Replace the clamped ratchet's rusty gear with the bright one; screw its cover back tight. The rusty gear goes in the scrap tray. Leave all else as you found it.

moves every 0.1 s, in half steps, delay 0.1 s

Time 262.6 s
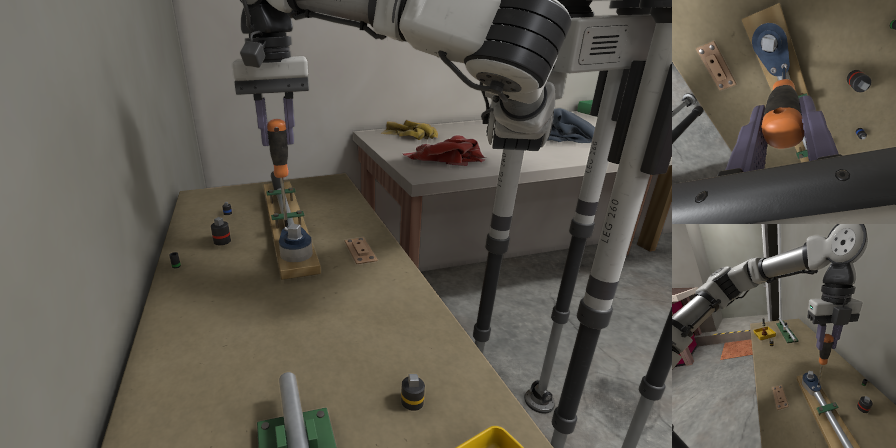C525 R474544422501600498401501490029e550505378

R499506499499480501500
R499510499499500501500
R500508500500542500500
R499506499500580500500
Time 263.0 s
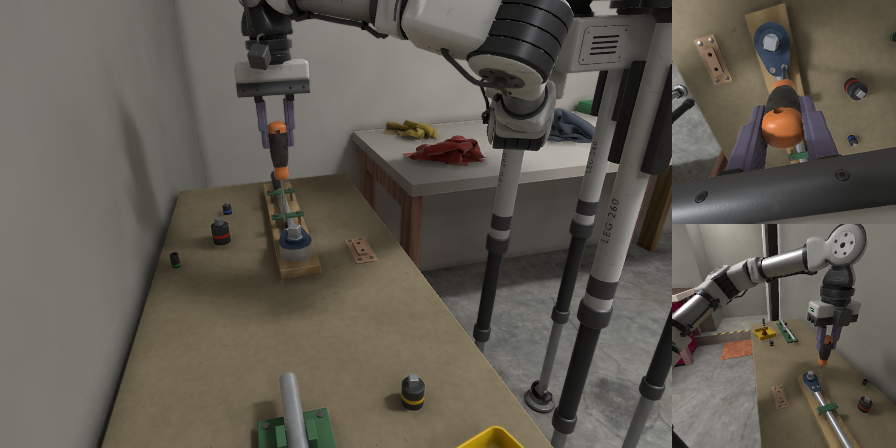C525 R474545422501600498402500480029e550504378

R499504499500602500500
R499504499501606501500
R500504500501606501500
R499504501499606501500e497516494
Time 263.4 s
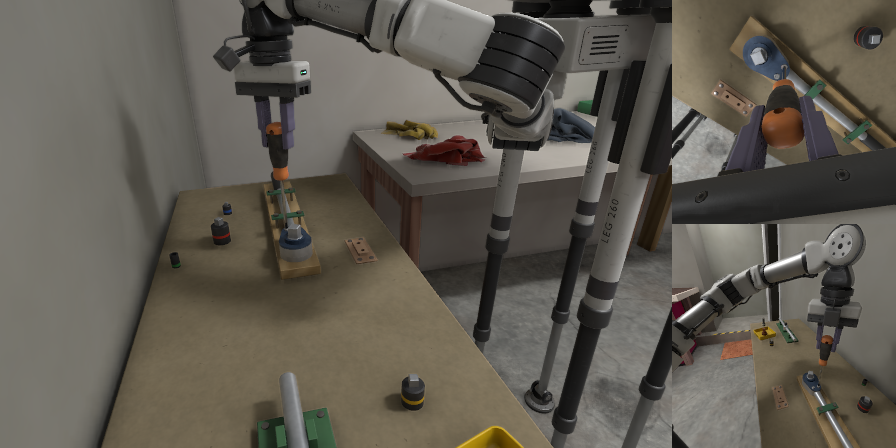C525 R474545422500600499414500551029e548511376

R499504501499608501500
R499504501500608500500e503504497
R497504500500608500500e503504497
R500504500501606501500e503506497
